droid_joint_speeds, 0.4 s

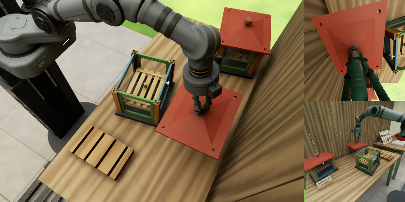R joints -36 32 57 49 -19 74 39, 734 137 1012, 18 4 -98, -82 -55 -17, 28. Torso joints 832. Base. Camera 784 -265 1680, -27 43 -86, 86 51 -1

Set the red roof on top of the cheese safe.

[-0.66, 0.70, -0.63, 1.07, 0.17, -0.46, -0.02, 1.00, 0.000, 0.000, 0.000, 0.000]
